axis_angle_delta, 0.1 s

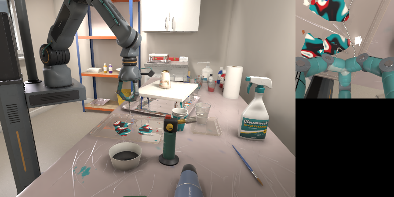R 275 -479 158, 0 -2 -100, -85 -53 1, 0, tips 0 -6 134, 6 4 134, -7 4 135. Camera -75 -1163 401, 51 81 -29, 84 -54 1

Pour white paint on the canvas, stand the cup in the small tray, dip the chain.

position: -0.9 -1.4 6.3; rotation: -0.69 -0.10 0.72 1.4; thumb: 0.0 0.7 -0.5; index: -1.0 -0.5 -0.7; middle: 1.0 -0.6 -0.8
